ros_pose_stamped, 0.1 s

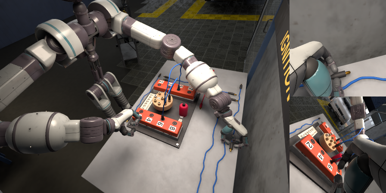R 497 -302 191, 40 22 -89, -3 97 23, 6, tips 24 39 133, 26 77 135, 8 54 93. L 939 -97 0, 0 -47 -88, -100 0 0, 6, tips 24 -39 133, 27 -77 135, 9 -54 93. Base. Camera 799 -596 807, -43 57 -70, 87 48 -14
right_pose: {position: {x: 0.4967, y: -0.3024, z: 0.1907}, orientation: {x: 0.010, y: 0.972, z: 0.117, w: 0.203}}
right_gripper: {position: 0.0061}
right_thumb: {thumb_x: 0.0244, thumb_y: 0.0394, thumb_z: 0.1334}
right_index: {index_x: 0.0263, index_y: 0.0773, index_z: 0.1351}
right_middle: {middle_x: 0.0081, middle_y: 0.0544, middle_z: 0.0932}
left_pose: {position: {x: 0.9386, y: -0.0970, z: -0.0002}, orientation: {x: 0.685, y: -0.686, z: 0.174, w: 0.171}}
left_gripper: {position: 0.0062}
left_thumb: {thumb_x: 0.0237, thumb_y: -0.0391, thumb_z: 0.1326}
left_index: {index_x: 0.0266, index_y: -0.0773, index_z: 0.1353}
left_middle: {middle_x: 0.0089, middle_y: -0.0540, middle_z: 0.0927}
base: {forward: 0.0000, left: 0.0000, turn_left: 0.000}

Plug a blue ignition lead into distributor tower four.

right_pose: {position: {x: 0.4969, y: -0.3019, z: 0.1908}, orientation: {x: 0.010, y: 0.972, z: 0.117, w: 0.203}}
right_gripper: {position: 0.0058}
right_thumb: {thumb_x: 0.0243, thumb_y: 0.0393, thumb_z: 0.1334}
right_index: {index_x: 0.0267, index_y: 0.0774, index_z: 0.1351}
right_middle: {middle_x: 0.0080, middle_y: 0.0544, middle_z: 0.0933}
left_pose: {position: {x: 0.9386, y: -0.0970, z: -0.0082}, orientation: {x: 0.685, y: -0.686, z: 0.175, w: 0.170}}
left_gripper: {position: 0.0060}
left_thumb: {thumb_x: 0.0234, thumb_y: -0.0390, thumb_z: 0.1334}
left_index: {index_x: 0.0268, index_y: -0.0776, index_z: 0.1352}
left_middle: {middle_x: 0.0089, middle_y: -0.0540, middle_z: 0.0928}
